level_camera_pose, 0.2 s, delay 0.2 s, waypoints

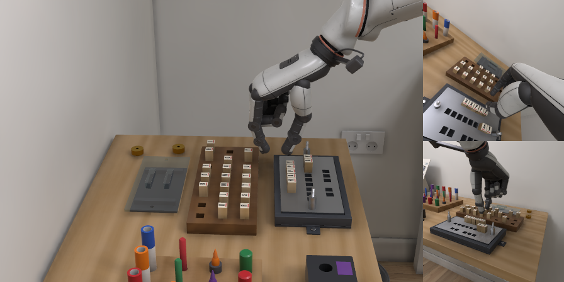R 115 549 1090, -4 100 0, -99 -4 10, 8, tips 21 45 177, 22 88 178, 9 62 99, -14 58 88, -31 57 79. Base. Camera 642, -1 44 90, 100 2 0
R529637522496600500401496510008t500500500i500500500m500500500r500500500l500500500 B500500500

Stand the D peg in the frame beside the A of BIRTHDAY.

R517637520496600500401496510009i500499500m500500503r500499504l501498504 B499500500
